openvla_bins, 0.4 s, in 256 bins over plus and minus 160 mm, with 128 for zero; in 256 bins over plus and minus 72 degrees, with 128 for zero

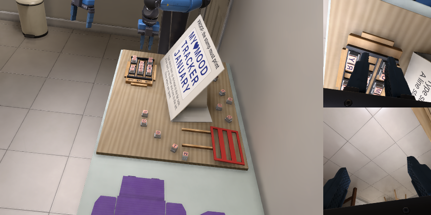R -397 -424 1463, -26 84 48, 83 45 -34, 94. L -76 -292 1413, -17 74 65, 98 7 17, 28. Base. Camera 839, 12 -73 -67

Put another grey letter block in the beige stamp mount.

128 128 128 128 128 128 255 202 100 171 128 109 116 76 128 128 128
